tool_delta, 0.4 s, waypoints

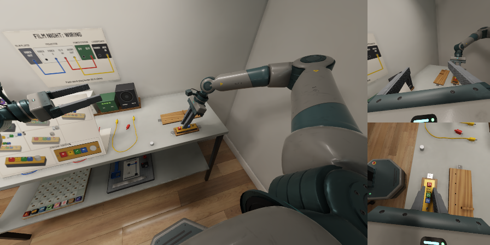R 2 496 501, -45 88 -12, -26 0 97, 24. L -367 250 433, 68 7 73, 73 -3 -68, 128. Camera 549, 0 69 72, 100 0 0

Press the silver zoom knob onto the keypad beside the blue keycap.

R648459559483500532506 L500500499500500500500
